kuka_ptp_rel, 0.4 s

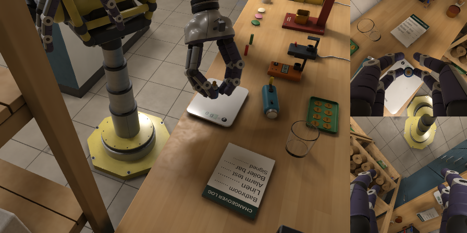R joints 158 42 -117 122 -38 87 160, 398 -245 274, 0 1 -100, 7 100 1, 202, tips 29 -117 235, 29 116 235, -29 116 235, -29 -116 235. L joints 125 24 -110 109 -95 59 -21, 755 18 139, 55 -21 -81, -35 -94 0, 27, tips 29 26 235, 29 -26 234, -29 -28 235, -29 28 235. Torso joints 499. Camera 1242 -495 733, -57 41 -72, 59 81 -1

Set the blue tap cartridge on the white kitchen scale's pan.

R: PTP_REL {A1 -0.01, A2 0.06, A3 -0.02, A4 0.00, A5 -0.02, A6 0.02, A7 -0.04}
L: PTP_REL {A1 0.14, A2 7.55, A3 -2.19, A4 8.57, A5 -4.18, A6 -0.79, A7 1.83}
L: GRIP(26.7)
L: SET_middle({middle_x 0.0, middle_y 1.2, middle_z -0.1})
L: SET_ring({ring_x 0.0, ring_y -1.0, ring_z 0.0})
